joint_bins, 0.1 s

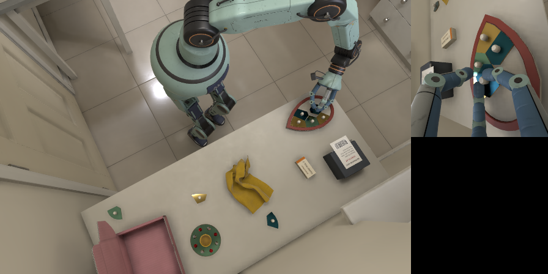R joints -39 58 87 -56 69 -26, 460 168 823, 23 -75 -62, -17 60 -78, 16, tips 0 -19 147, 13 6 146, -13 6 146. Torso joints 283. Base. Camera 364 -456 1933, -16 20 -97, 78 63 0

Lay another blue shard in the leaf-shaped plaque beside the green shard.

128 129 127 128 129 127 1 128 128 128 128 128 128 128 128 128 128 128 128 128
